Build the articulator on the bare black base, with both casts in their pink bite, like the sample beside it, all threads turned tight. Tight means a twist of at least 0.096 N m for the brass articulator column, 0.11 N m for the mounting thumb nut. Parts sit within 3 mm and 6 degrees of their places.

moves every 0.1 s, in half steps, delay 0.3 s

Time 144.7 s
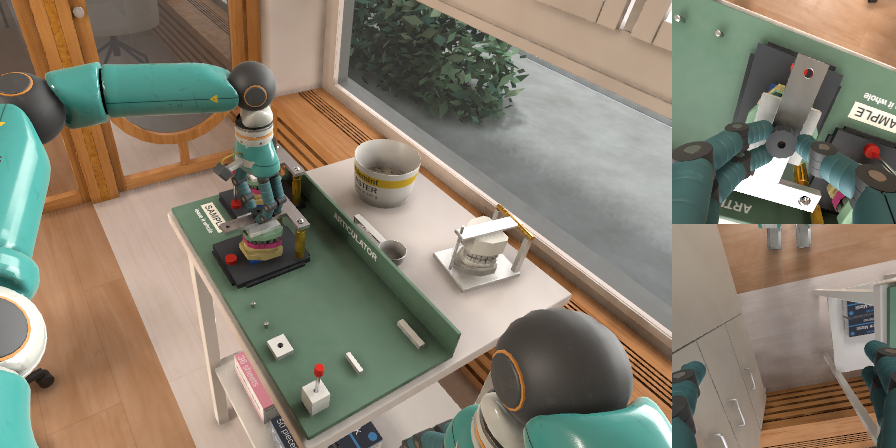C540 R537616286500600501459499591126t500425646i512574647m488574647e546570212 L475640417500600500433500574017t500517645i512483646m488484647e405582391

L502502501502618501500
L502502501502620501500
L503502499500620500500
L501502498500620500500
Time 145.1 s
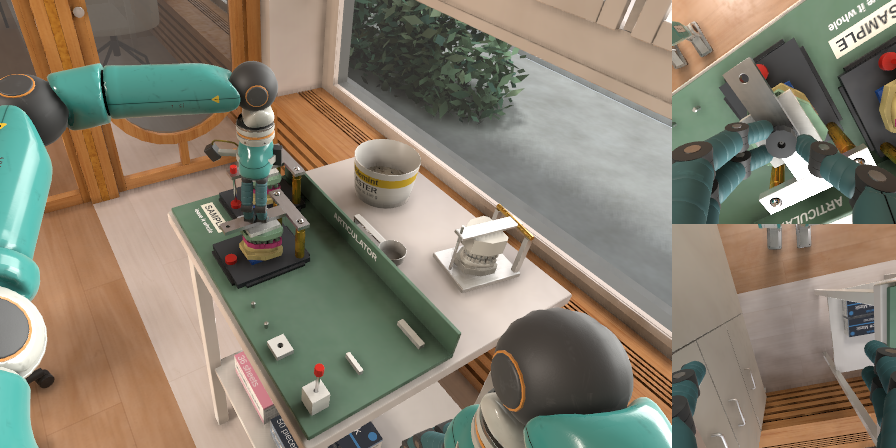C540 R537616286500600501459499591126t500425646i512574647m488574647e546570212 L475640417500600499515501599017t500517645i512483646m488484647e406582391

L501502498500620500500
L501502498500620500500
L501502498500618500500
L500502500501618498500
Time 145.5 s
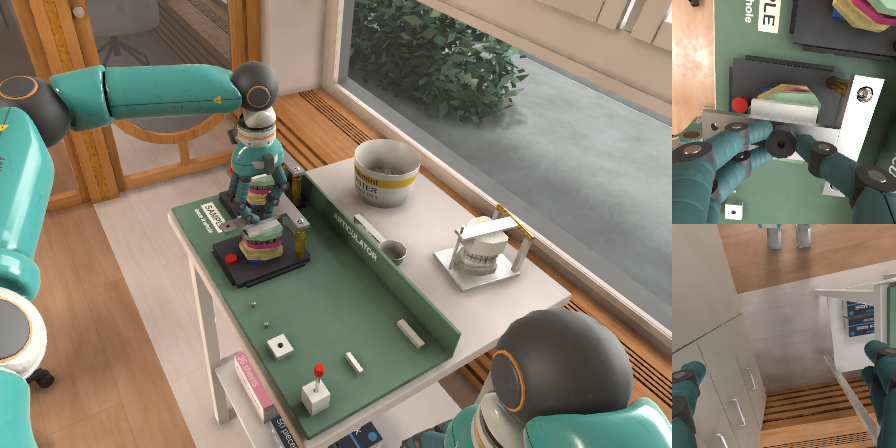C540 R537616286500600501459499591126t500425646i512574647m488574647e546570212 L476640417500600499586501550016t500517645i512483646m488484647e406583391

L500502500501620498500e495492497
L500502500500620500500
L500502500500620500500
L498502499500620500500
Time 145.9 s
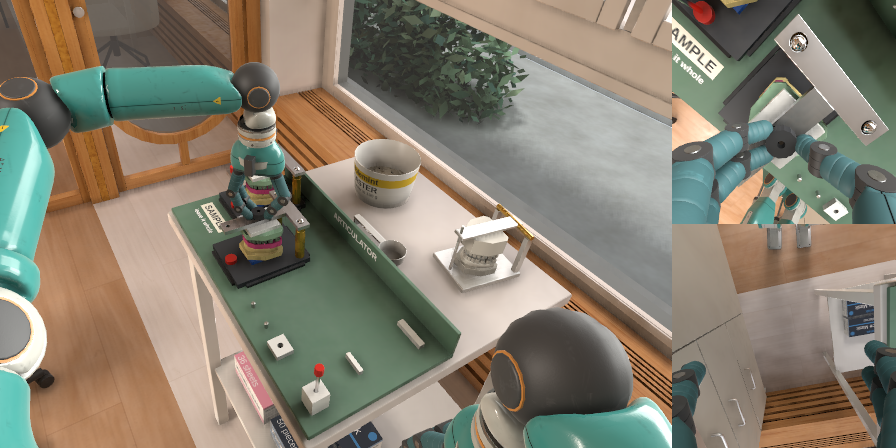C540 R537616286500600501459499591126t500425646i512574647m488574647e546570212 L476640417499600500594500465016t500517645i512483646m488484647e406583391

L498502499500618500500
L498502499500618500500
L498502499500620500500
L498502499500620500500
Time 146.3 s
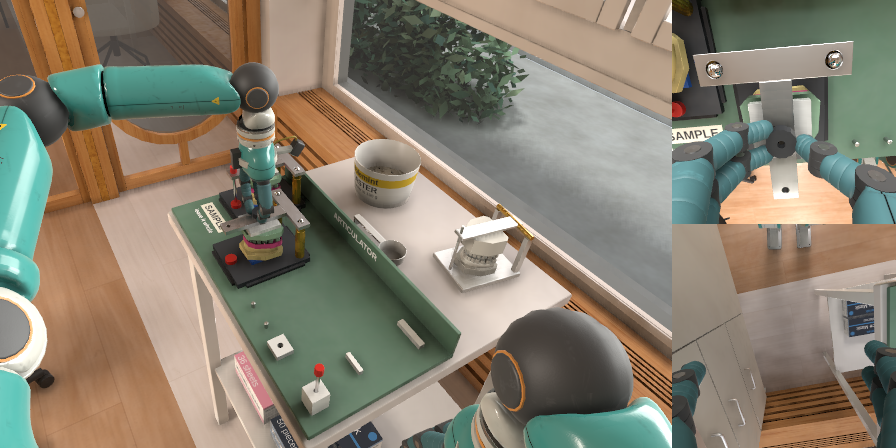C540 R537616286500600501459499591126t500425646i512574647m488574647e546570212 L475640417499600500531500405016t500517645i512483646m488484647e405583391

L499502502499620502500
L499502502499612502500t500492498i500506498m500506498
L500502500498572499500t500497499i500502499m500502499
L498500499498528499500t500501500i500499500m500499500
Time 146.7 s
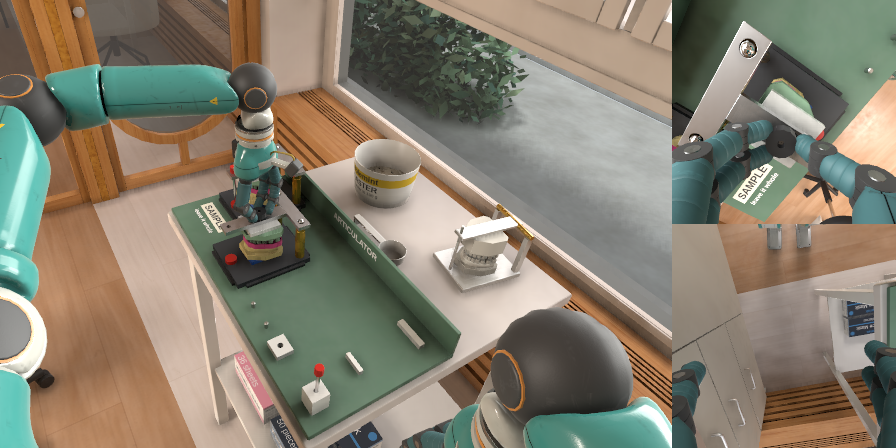C540 R537616286500600501459499591126t500425646i512574647m488574647e546570212 L475640417500600500446500416016t500517645i512483646m488484647e405582391

Lt500502500i500498500m500498500
L501500498500490500500t500503500i500497500m500497500
L501498498500448500500t500504500i500496500m500496500
L501498498500406500500t500505500i500496500m500494500
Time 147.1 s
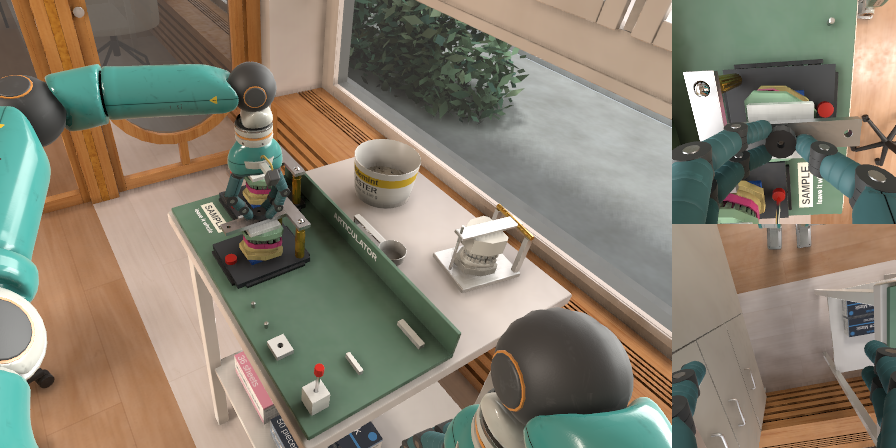C540 R537616286500600501459499591126t500425646i512574647m488574647e546570212 L475640417500600499410500457018t500518645i512482647m488483647e405583391

L503500499500388500500i500498500m500496500
L503500499500384500500m500498500
L503500499500382500500e503494499
L503500499500382500500
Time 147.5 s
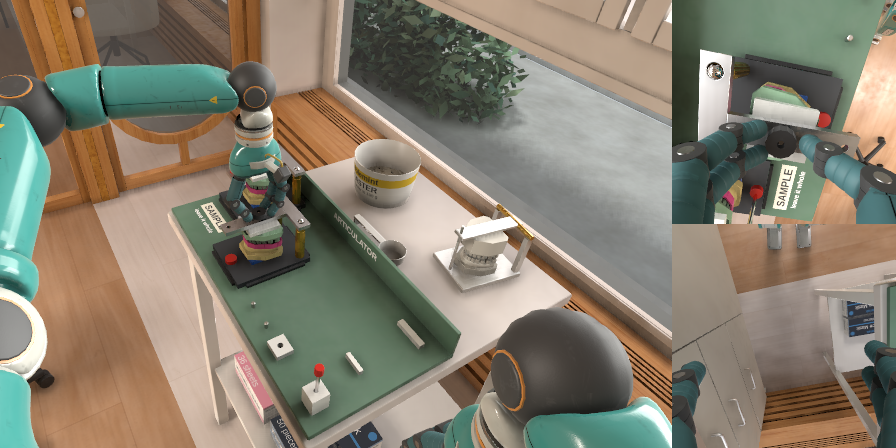C540 R537616286500600501459499591126t500425646i512574647m488574647e546570212 L475640416500600499431499427027t500522645i512478647m488479647e405583391

L502500501500384500500
L502502501500384500500
L502500501500382500500
L502500501500382500500
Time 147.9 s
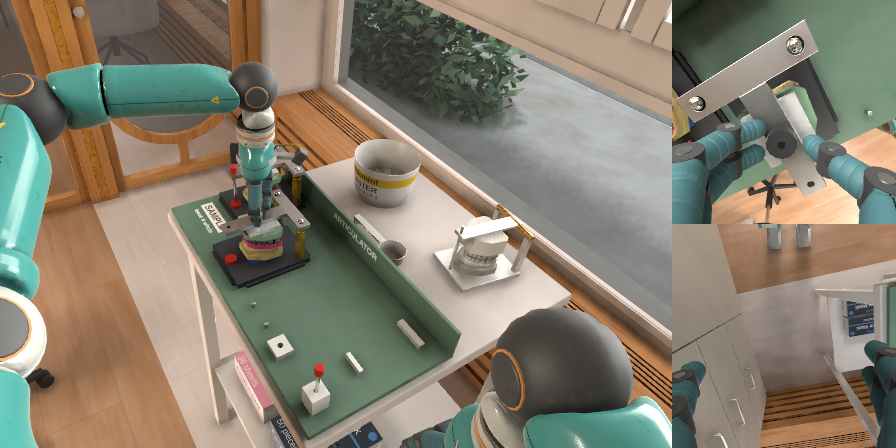C540 R537616286500600501459499591126t500425646i512574647m488574647e546570212 L476640416500600500512500401030t500524645i512477647m488477647e405582391

L502500501500384500500
L501500503500384500500
L501500503500384500500
L499500502500382500500
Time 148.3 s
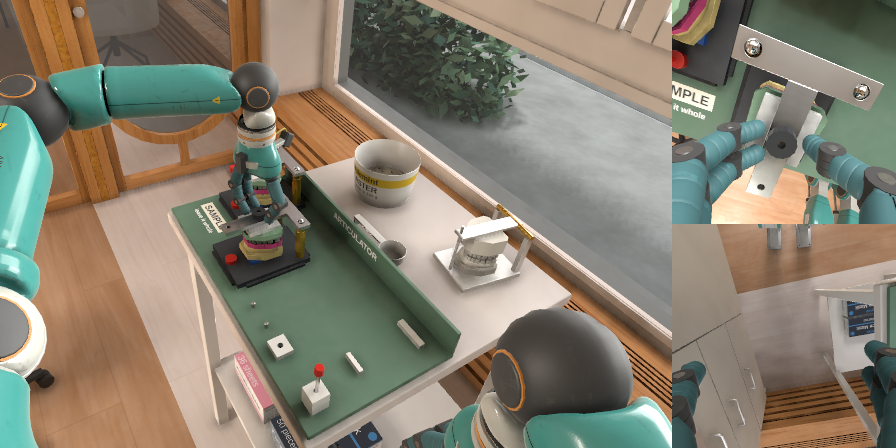C540 R537616286500600501459499591126t500425646i512574647m488574647e546570212 L476640417500600500584500445030t500524645i512477647m488477647e406583391

L499500502500382500500
L498500503500384500500
L499502502500384500500
L499500502500382500500
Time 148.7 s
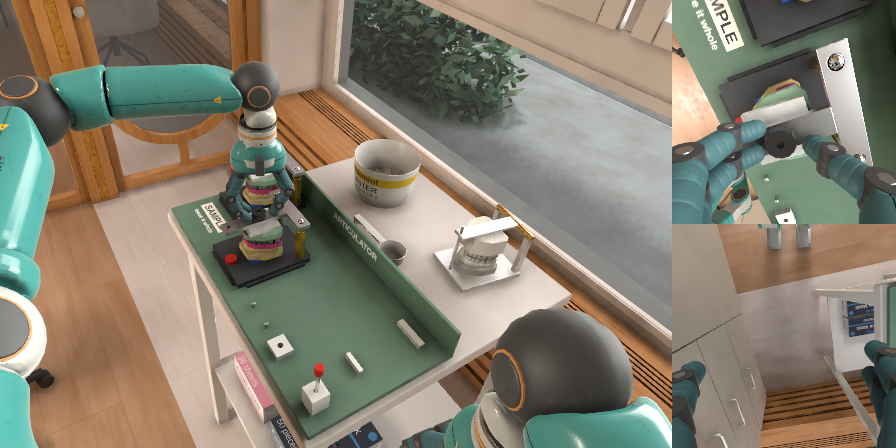C540 R537616286500600501459499591126t500425646i512574647m488574647e546570212 L476640417499600500596501529030t500524645i512477647m488477647e406583391

L497500501500382500500
L497500501500384500500
L498500499500384500500
L498500499500384500500t500496500i500504500m500505500
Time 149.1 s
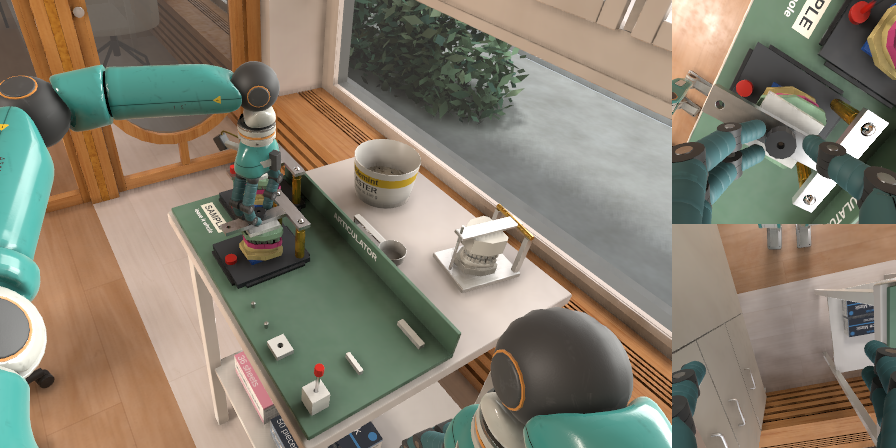C540 R537616286500600501459499591126t500425646i512574647m488574647e546570212 L476640418499600500539501592030t500524645i512477647m488477647e406583391

L498500499500382500500t500495500i500505500
L498500499500390500500t500495500i500505500m500505500
L498500499500430500500t500495500i500505500m500505500
L500500500500472500500t500495500i500502500m500505500
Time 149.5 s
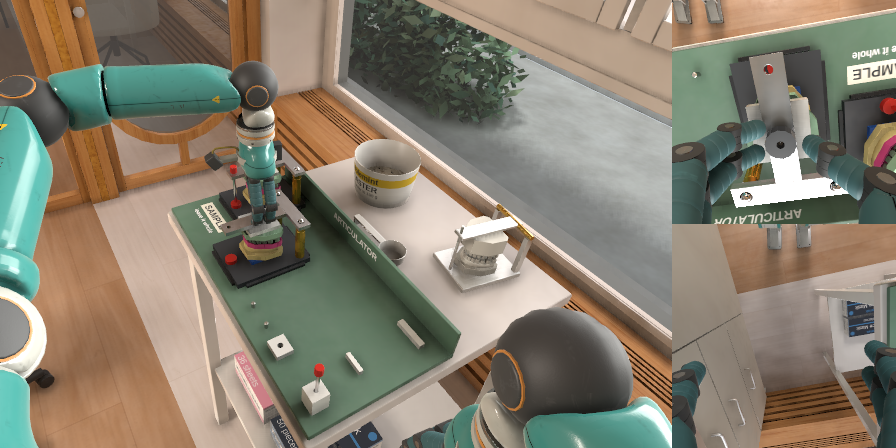C540 R537616286500600501459499591126t500425646i512574647m488574647e546570212 L475640417499600500455500589029t500523645i512478647m488478647e405583391

L500502500t500499500m500502500
L500504500500502500500t500496498i500504498m500504498
L499506502500504500500t500492496i500507497m500507497
L499504502t500489496i500508497m500508497
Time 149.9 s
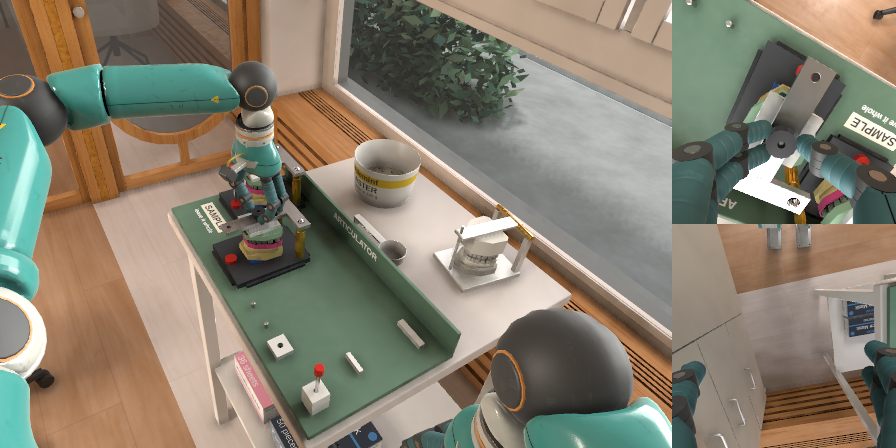C540 R537616286500600501459499591126t500425646i512574647m488574647e546570212 L475640417499600500415500553019t500518646i512482647m488482647e405583391

Lt500490496
hold
L500502500500508500500
L499502502500548500500
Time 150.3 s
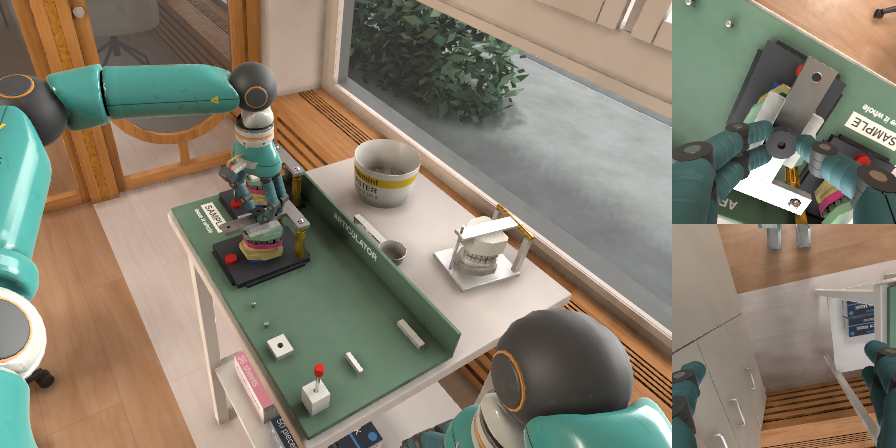C540 R537616286500600501459499591126t500425646i512574647m488574647e546570212 L475640417500600500416500554017t500517645i512483646m488483646e405582391

L501502503500592500500e501494498
L502502501500612500500
L502500501500616500500
L502500501500618500500
